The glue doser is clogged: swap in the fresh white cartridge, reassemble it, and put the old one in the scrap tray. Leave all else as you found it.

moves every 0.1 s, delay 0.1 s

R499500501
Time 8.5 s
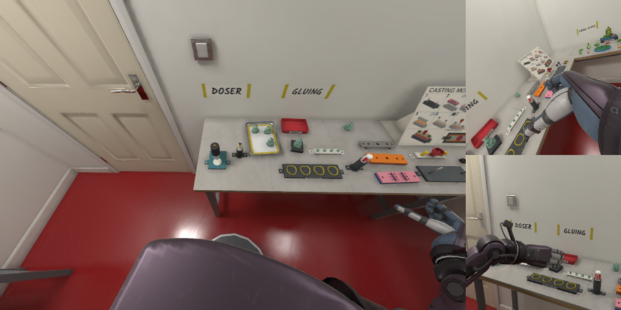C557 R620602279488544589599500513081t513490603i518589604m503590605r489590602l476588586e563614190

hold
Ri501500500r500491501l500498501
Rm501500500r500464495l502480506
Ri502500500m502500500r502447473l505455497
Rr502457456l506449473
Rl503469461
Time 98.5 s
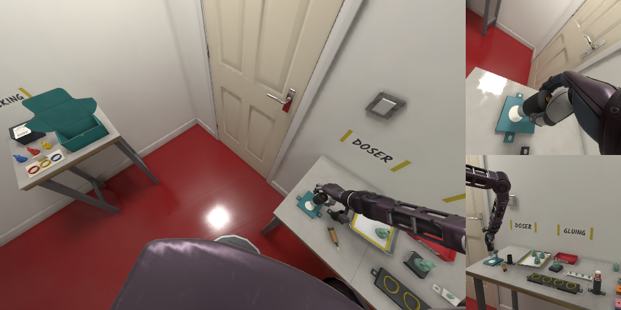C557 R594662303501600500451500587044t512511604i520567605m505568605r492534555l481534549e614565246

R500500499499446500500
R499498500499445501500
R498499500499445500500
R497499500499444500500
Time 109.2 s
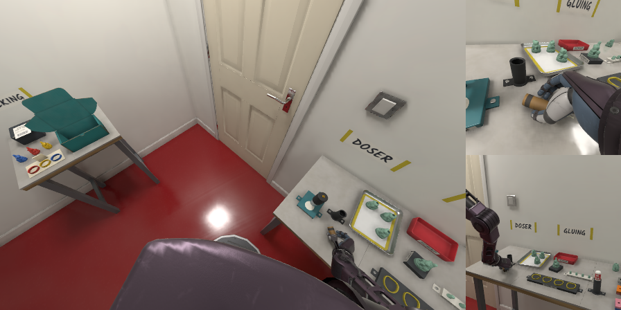C557 R613692271496583555600500507029t512517604i520558606m505560605r492534555l482533550e593603206

Rt500504500i500494500m500496500e497502497
R500500501500499499500t500505500i500493499m500496500
Rt500499500i499499499m500496500e496502497
R499497500m500496500
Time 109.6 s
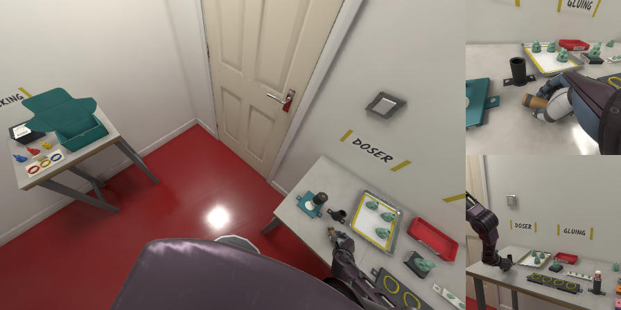C557 R613692271496583555600500508021t512520605i521553606m505555605r492534555l482533550e592603205

R500484500500501500500m500495500e501493489
R503470503t501504499i500499500m499500500e505486483
R513461513500499500500t501511498i500496499m500499499r500500499l501500499e510483488
R524458524500497500500t501516496i499494498m500496497r500500498l501500498e519480500
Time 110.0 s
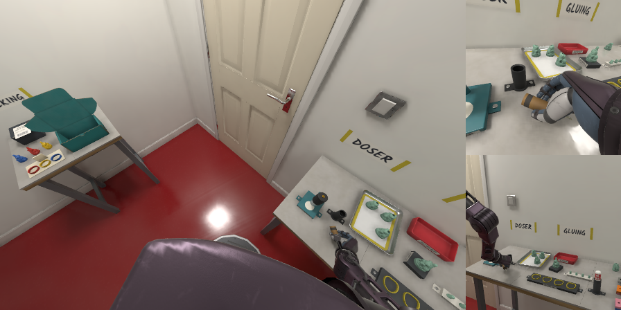C557 R613686272496584555600500508022t513518605i520553605m505552606r492534555l482533550e592601200

R532459531500496500500t501517496i499492498m500493497r500500497
R536461534500496500500l501500498
R537461535500495500500t501515496r500500498l501500498
R537461534500495500500r500500498l500500498
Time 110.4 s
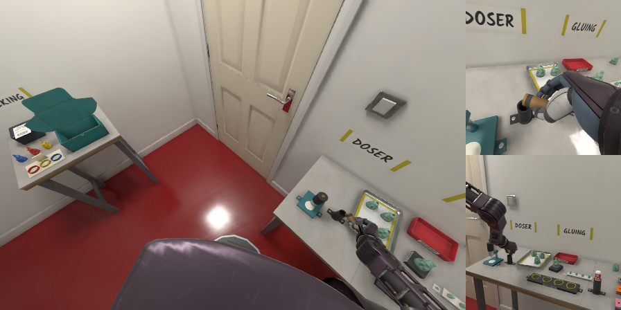C557 R626668283493584554599500513018t512522604i520552605m505553605r492534553l483533548e602591204

R537461533500495500500i498492497r500500498l500500498
R537461533500495500500
R537461534500495500500m500492497r499500498l500500498
R536462533500495500500
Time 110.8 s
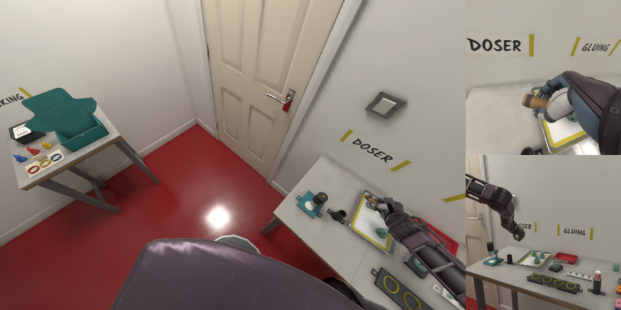C557 R642652298489584554598500520018t512522604i520552605m505553605r492534550l483533545e610581213

R535462532500496500500
R534463531500496499500r500501499l500501499
R526469527500496499500
R519476520500497500500
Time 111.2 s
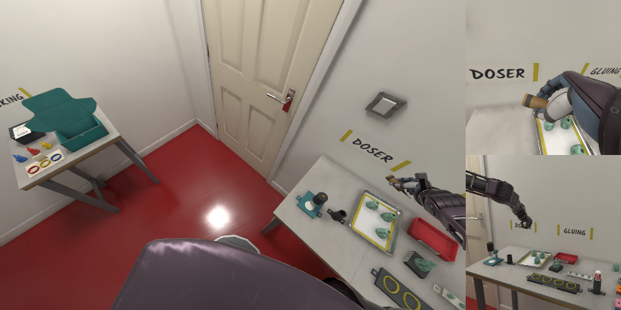C557 R658636311485584553596500527018t512522604i519552605m506553605r492534549l482533544e613575226

R509487510
Rt502515496r500501499l500501499
R498499500
hold
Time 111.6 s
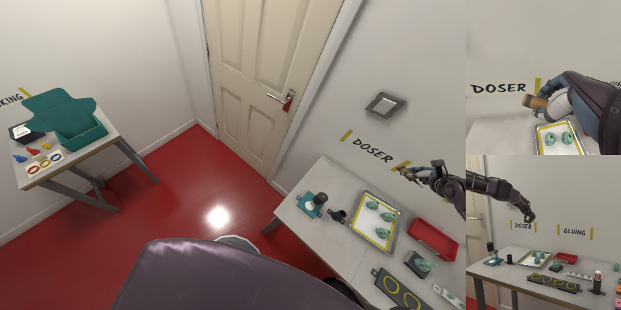C557 R663630316484584552596500529018t512522604i519552605m506553605r492535548l482534543e613573232

R498499500
B497496501
B493490504
B487483507
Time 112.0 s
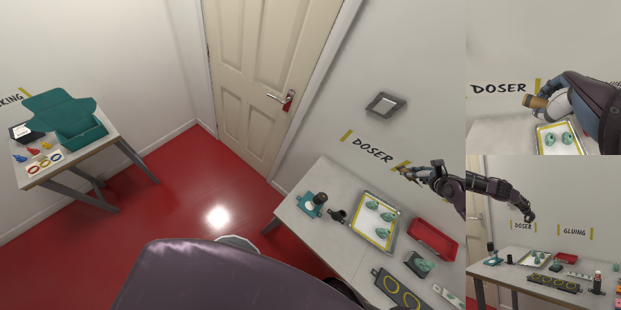C557 R664630316484584552596500529018t512522604i519552605m506553605r492535547l482535543e614574231

B482476510
B478469512
B474463515
B470459517
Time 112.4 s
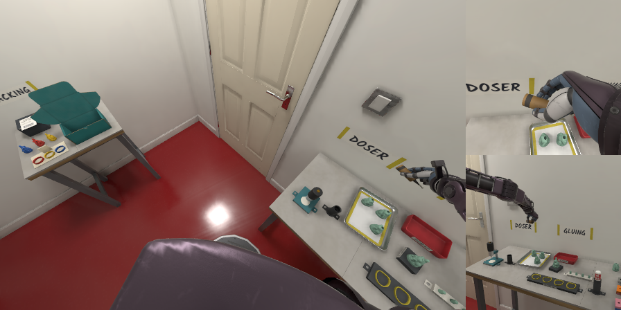C557 R664630316484584552596500529018t512522604i519552605m506553605r492535547l482535543e614574231

B467454519
B464449520
B462447521
B460445522
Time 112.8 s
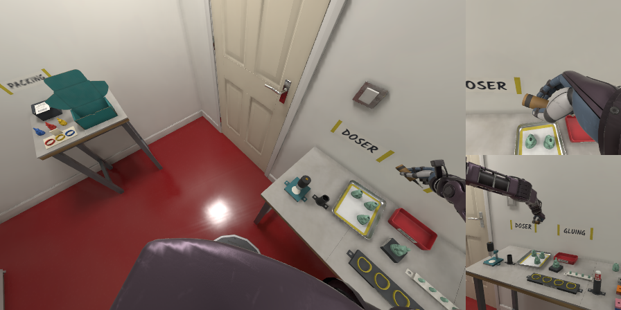C557 R664630316484584552596500529018t512522604i519552605m506553605r492535547l482535543e614574231

B459443523
B459443524
B460443524
B462445522
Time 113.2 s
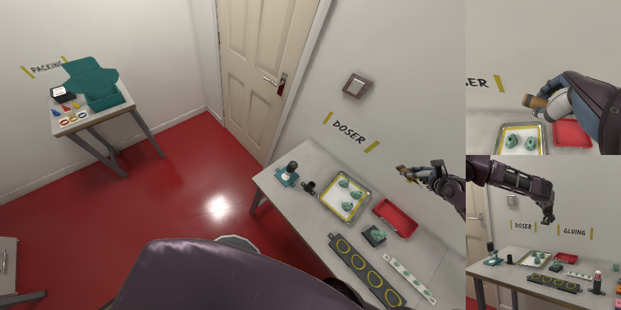C557 R664630317484584552596500529018t512522604i519552605m506553605r492535547l482535543e614574232

B463447520
B465451520
B467455519
B471460516
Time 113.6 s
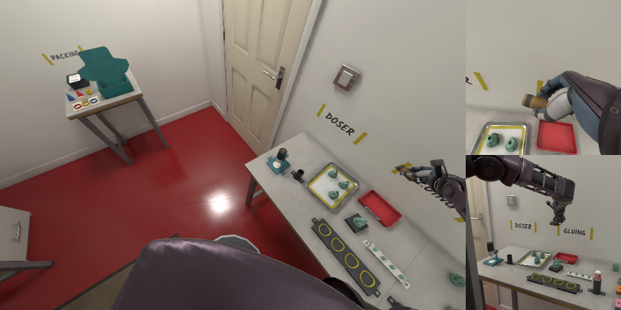C557 R663630317484584552596500529018t512522604i519552605m506553605r492535547l482535543e613574232

B475465514
B479471512
B484478509
B489485506
